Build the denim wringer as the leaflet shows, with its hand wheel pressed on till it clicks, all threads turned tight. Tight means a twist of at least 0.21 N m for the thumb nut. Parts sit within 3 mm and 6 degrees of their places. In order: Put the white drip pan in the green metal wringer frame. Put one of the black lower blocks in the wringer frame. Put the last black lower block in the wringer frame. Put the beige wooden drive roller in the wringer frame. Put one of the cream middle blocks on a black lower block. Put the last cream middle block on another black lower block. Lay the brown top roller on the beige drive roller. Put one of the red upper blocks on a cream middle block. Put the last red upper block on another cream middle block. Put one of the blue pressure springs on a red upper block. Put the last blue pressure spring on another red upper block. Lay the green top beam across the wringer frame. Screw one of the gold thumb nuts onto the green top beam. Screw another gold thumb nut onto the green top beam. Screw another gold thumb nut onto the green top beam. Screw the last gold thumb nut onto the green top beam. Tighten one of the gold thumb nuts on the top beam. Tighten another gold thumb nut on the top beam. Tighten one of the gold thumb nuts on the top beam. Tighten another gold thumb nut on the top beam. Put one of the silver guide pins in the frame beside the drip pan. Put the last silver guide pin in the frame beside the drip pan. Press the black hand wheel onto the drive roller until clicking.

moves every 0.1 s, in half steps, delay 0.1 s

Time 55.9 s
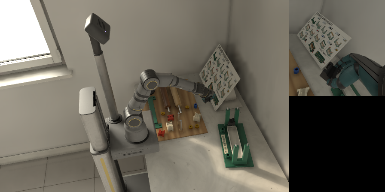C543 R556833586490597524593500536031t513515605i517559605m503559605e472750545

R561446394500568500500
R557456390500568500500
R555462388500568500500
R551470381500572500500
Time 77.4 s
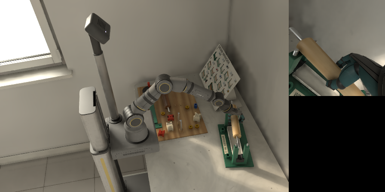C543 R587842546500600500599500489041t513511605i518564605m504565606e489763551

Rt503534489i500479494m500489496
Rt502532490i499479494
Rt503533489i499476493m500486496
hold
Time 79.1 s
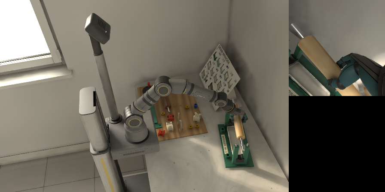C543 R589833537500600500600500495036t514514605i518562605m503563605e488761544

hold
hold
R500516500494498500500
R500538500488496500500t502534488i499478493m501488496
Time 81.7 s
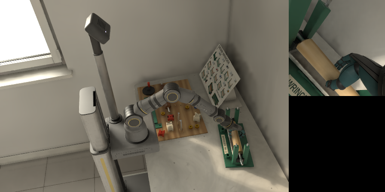C543 R589866537500600494600500497044t513510605i518566605m504567605e499774545

R452432511500490502500t500492500i500509500m500509500
R427436524498478502500
R400456551498462500500t499500500i500501500
R382480577496448500500
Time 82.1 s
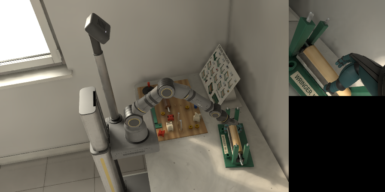C543 R581855539500600493600500503063t513501605i518577606m504577605e492765544

R375502602494438500500
R378514619494432500500
R388522631494430498500
R396526637494428498500
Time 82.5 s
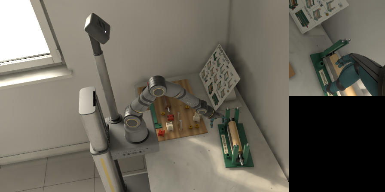C543 R562855555504599490593500536063t513501605i518577606m504577605e481755538

R404528643494428498500
R410530645494428498500
R418534642496428496500
R428538632498432496500
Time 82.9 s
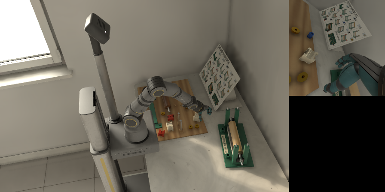C543 R547860577509599489572501569063t513501605i518577606m504577605e480754536

R445542602498442496500
R464542573500454498500
R481532539500472498500
hold
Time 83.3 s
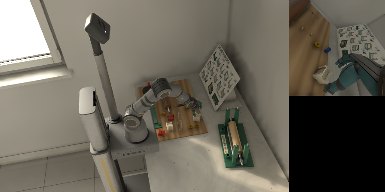C543 R538866594515599491547501588063t513501605i518577606m504577605e486759537

R498506504
hold
hold
R500512498t500502500i500498500m500497500
R500526498500498500500t500504500i500496500m500495500
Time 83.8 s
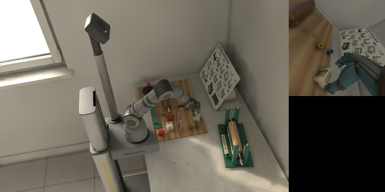C543 R538868595516598492544500590063t513501605i518577606m504577605e488761537

R500534498t500504500
R500534498t500504500i500496500m500495500
R500530498t500504500i500496500m500495500
R500524500t500504500i500496500m500495500
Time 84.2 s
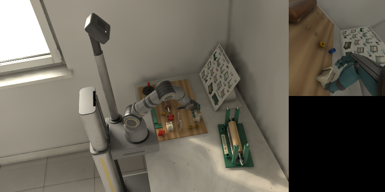C543 R538872595516598492543500590055t513505605i518573606m504572606e491764537

R500522500t500504500i500496500m500495500
R502520500t500504500i500496500m500495500
Rt500504500i500496500m500495500
Rt500504500i500495500m500494500
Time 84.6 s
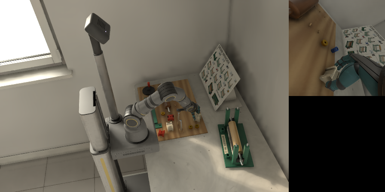C543 R538876595516598492543500590046t513509605i518569606m504567606e493766537

R500502498t500504500i500495500m500495500
Rt500504500i500494500m500494500
Rt500504500i500494500m500499500
Rt500499500i500494500
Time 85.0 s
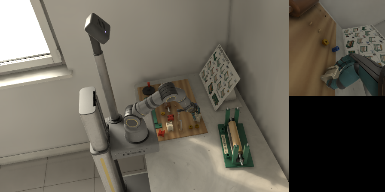C543 R538877595516598492543500590036t513513605i518562606m504561606e494767538

Rt500502499i500499499m500498499
Rt501512498i500493498m500494498
Rt502524495i500488496m500492497
Rt502529492i499483495m500490497
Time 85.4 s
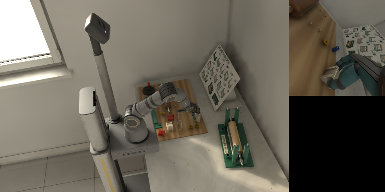C543 R538877595516598492543500590034t513513604i518559605m504559605e494767538

hold
Ri499483495m500489497
R500498500
R500496500
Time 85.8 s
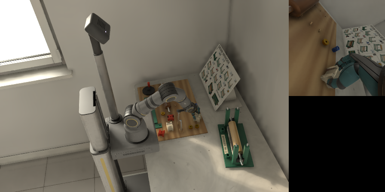C543 R538877595516598492543500590031t513515604i517559605m503559605e494767538

R500486500502498500500
R500468500
R504452500
R508440500
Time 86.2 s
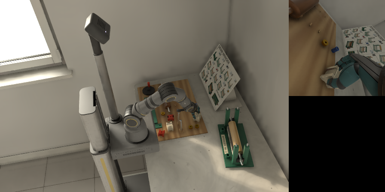C543 R538876595516599493543500590031t513515604i517559605m503559606e493766537

R526428501
R550414499
R576398498
R594382495500496500500
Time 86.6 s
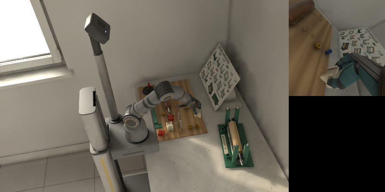C543 R541865596516599493543500591031t513515604i517559605m503559606e488761535

R600372487500490500500e493498476
R599364473500480500500e501506468
R591366451502470500500e509518460
R584372426502462500500e517528452
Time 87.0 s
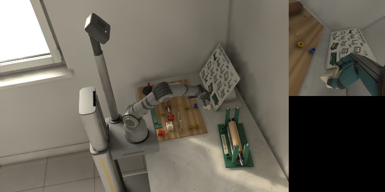C543 R556846594516599493539500592031t513515604i517559605m503559606e487760531

R579392406502458500500
R575416396500456500500
R565448406500462500500
R552478427500470500500
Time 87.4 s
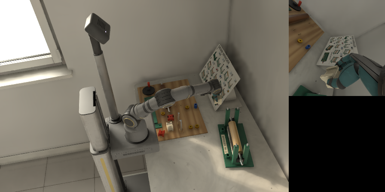C543 R569827582517599498517499598031t513515604i517559605m503559606e490766524

R535498457500482500500
hold
R508502492
hold
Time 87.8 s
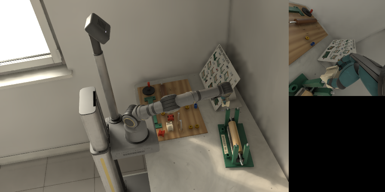C543 R576825572517599500504499600031t513515604i517559605m503559606e496773523

hold
hold
B501500500
B509500499
B522500498
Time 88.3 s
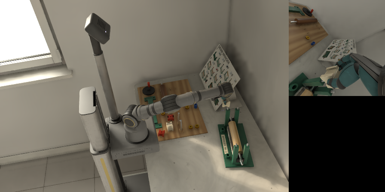C543 R576825572517599500504499600031t513515604i517559605m503559606e496774523

B531499497
Rt501527492m501489496 B528499498
hold
hold
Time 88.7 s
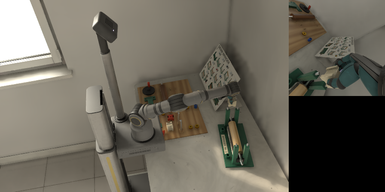C543 R587825572517599500504500600031t513515604i517559605m503559606e506774523

R492494500
hold
hold
hold
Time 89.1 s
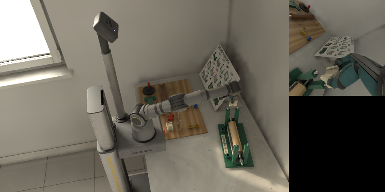C543 R587825572517599500504499600031t512515604i517559605m504559606e506774524

hold
R504504500500500502500
R508514500500500506500
R508532500
R504548500
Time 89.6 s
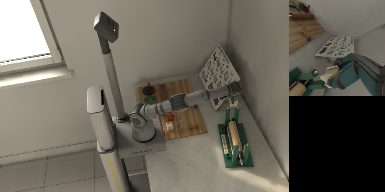C543 R588825572516599500505500600031t512515604i517559605m504559606e507775524

R502552500
R500548500
R500534500
R500524500
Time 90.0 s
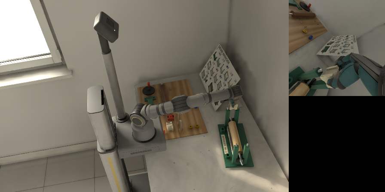C543 R588833572514599500504500600031t512515604i517559605m504559606e509778524

R502514498
R502508498
R500506498500500494500
R496508500500500490500
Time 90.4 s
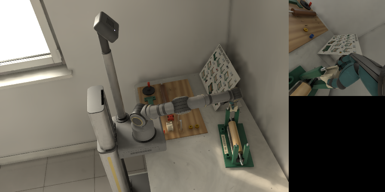C543 R588837572514599500504500600031t512515604i517559605m504559606e509779524

hold
hold
hold
hold
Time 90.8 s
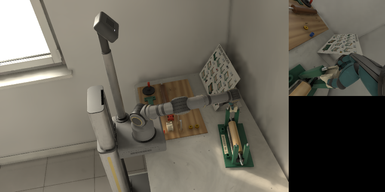C543 R588838572519598500505499600031t512515604i517559605m504559606e508778522

R498512500498498498500t502525493i500484496
R496526500498498494500t501522495i500487497m500490496
R496542500t501520495i500488497
R498548498500500494500t501518496i499489497m500491496
R498544498500500486500t501517496i499490497m500492497
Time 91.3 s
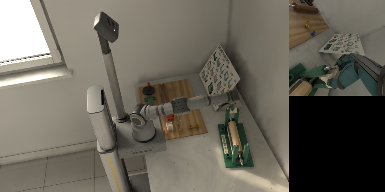C543 R588841572521598499504500600032t512515604i518559605m504559605e508778521

R496536498499500472500t501516497i499491498
R494528500497500448500i500491498
R490526500498500430500t501516497i500492498
R488528500498500418500
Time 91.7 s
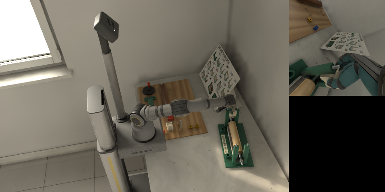C543 R588847572529596499504500600032t513514604i517559605m504559605e506777517

R488526498498500418500m500493498
R492526500498500432500t500515498
R494530500499500452500i500492499
R498540500499500472500
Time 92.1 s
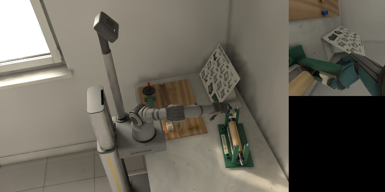C543 R587852572569572497504501600032t513514604i518559605m503559606e500777507

R498550500
R500550500
R500540500
R500524500
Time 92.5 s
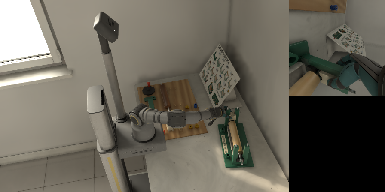C543 R587858572578563497504501600032t513514605i518559605m503559606e502784504

hold
hold
hold
Rt501508499i500496499m500496499
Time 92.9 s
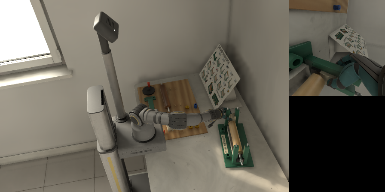C543 R587861572578563497504501600032t512514605i518559605m503559606e503786504

R498500500t501500500i500499500m501500500
Rt500499500i500501500m500501500
R496498500t500499500i500502500m500502500
R490492500t500499500i500503500m500502500
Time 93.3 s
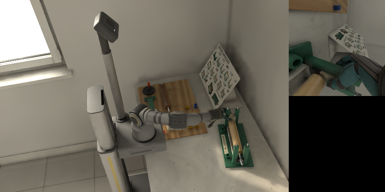C543 R587861573578563497504501600035t512512605i518560606m504560606e503786504

R480484500502502502500t500498500i500503500m500503500
R466472499t500493500i500509500m500510500
R454462501t501489500i500514500m500514500
R446452501500504504500i500513500m500513500
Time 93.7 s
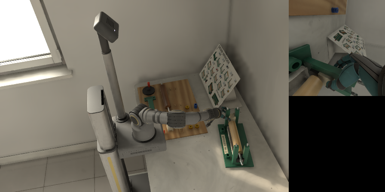C543 R583859573577563496504500600046t512508605i518566606m503567606e501783504

R440442501500510508500t501495499m500508499
R440428499502522518500
R440416497503532528500
R444408497507544538500
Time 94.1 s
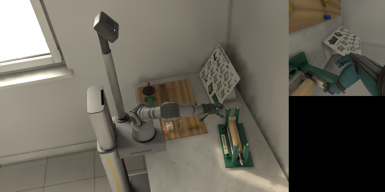C543 R574849572573568492511500599063t513501604i518577606m503577605e494770507

R446406497511552544500
R450414501515558546500
R456426505519560546500
R462444509521556542500
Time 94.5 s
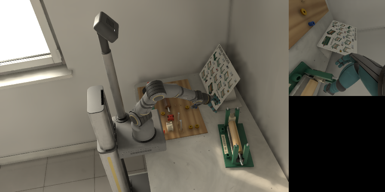C543 R564835572551583479539500592063t513501604i518577606m503577605e479750524

R470458509521552536500
R474474511523548533500
R474488511525546531500
R474506515529550531500
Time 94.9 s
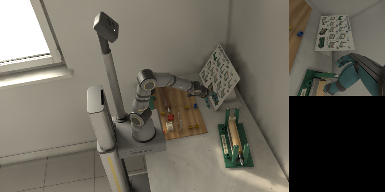C543 R558829574526594479563500577063t513501604i518577606m503577605e469744539

R472520519533554531500
R469544523539560531500
R469564527545564529500
R471586529549566527500
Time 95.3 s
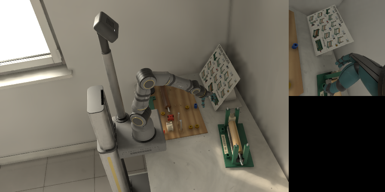C543 R553833577505600493584500555063t513501604i518577606m503577605e468744541

R475594527550564521500
R482586520542554517500
R488566512534540511500
R496540504520524504500
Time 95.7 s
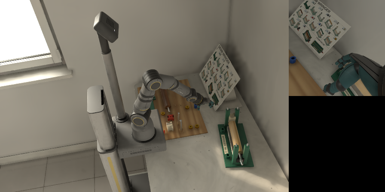C543 R548847583495598519597500524063t513501604i518577606m503577605e476746540

R498520500
R500506500504504500500
hold
hold
